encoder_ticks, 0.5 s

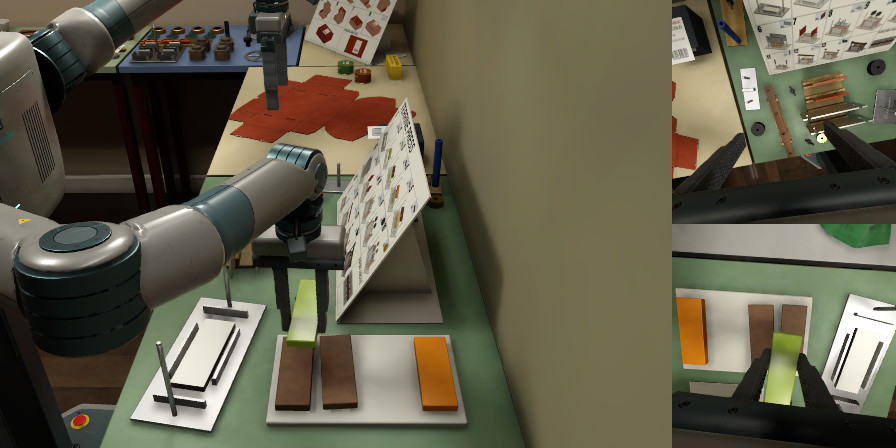R joints 97 35 -100 105 -87 82 -19, 594 -158 113, 1 0 -100, -100 3 -1, 44. L joints 121 62 -101 117 110 -98 55, 492 348 291, 0 0 -100, 0 -100 0, 128. Torso joints 723. Base. Camera 694 -874 758, -6 84 -54, 100 6 -1
3151,2445,905,3242,1058,2984,1836,44,3421,2751,904,3374,3303,930,2673,128,723,0,0,2048

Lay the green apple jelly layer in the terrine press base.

3146,2471,879,3509,1005,2956,2128,43,3421,2750,904,3373,3303,930,2673,128,723,0,0,2048
